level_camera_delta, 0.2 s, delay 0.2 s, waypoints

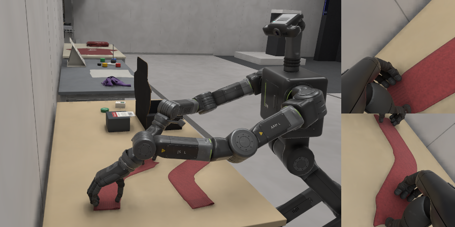R -61 572 1148, -3 100 -2, -74 -4 -67, 46, tips 15 16 124, 21 77 126, 4 77 125, -12 78 122, -28 80 109. L -170 574 862, -3 100 0, 99 3 13, 47, tips 15 -16 124, 21 -78 125, 4 -78 125, -12 -79 122, -28 -81 109. Base. Camera 594, 2 31 95, 100 -5 0

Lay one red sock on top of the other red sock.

R501506500500499500501t500500500i500499500m500500500r500500500l500500501 L500506500501500500501t500500500i500500500m500500500r500500500l500500500 B500500500
